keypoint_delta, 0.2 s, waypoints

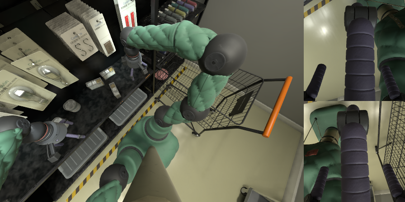R -98 544 409, -2 100 4, 31 -3 95, 102. L -390 533 27, 0 100 0, 64 0 77, 102. Camera 1635, 0 93 36, 100 0 0

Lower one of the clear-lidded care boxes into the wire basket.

R500523500 L499523500501501500501501500
